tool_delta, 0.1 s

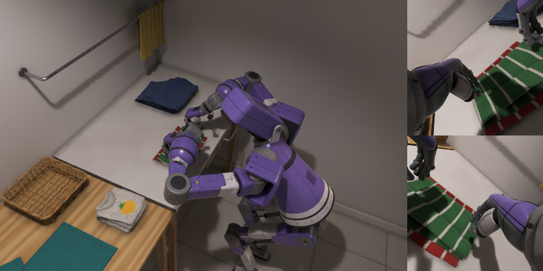R 1 1136 1258, -3 100 1, -96 -4 28, 7, tips 14 36 124, 22 58 127, 4 57 125, -13 57 121. L -83 1138 1087, -3 100 2, 83 3 -55, 6, tips 15 -37 124, 21 -58 125, 4 -57 125, -13 -58 121. Base. Camera 2032, 4 69 72, 100 -5 0

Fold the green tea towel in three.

R501496506504501500507t500497500i499503499m500503500r500503500 L500501504496501500508t501505501i500497500m500496500r500496500
